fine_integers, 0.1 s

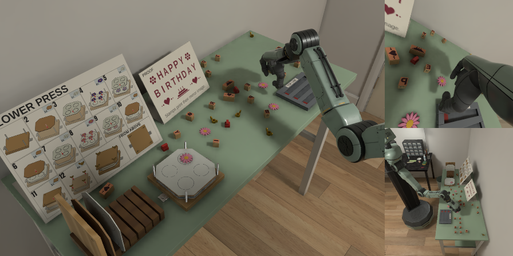R 730 282 38, 4 -4 -100, 92 39 2, 27, tips 22 24 129, 22 88 130, 8 52 89, -13 49 80. Base. Camera -359 512 823, 72 4 -69, 5 -100 -1
73010,28193,3777,17047,25756,-183,2713,2238,2406,12916,2202,8809,13032,773,5250,8947,-1347,4863,7967,0,0,0

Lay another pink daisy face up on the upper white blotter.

74068,29152,3064,17272,25607,-192,2740,2246,2375,12915,2196,8813,13026,774,5251,8958,-1345,4863,7977,-3,-1,4
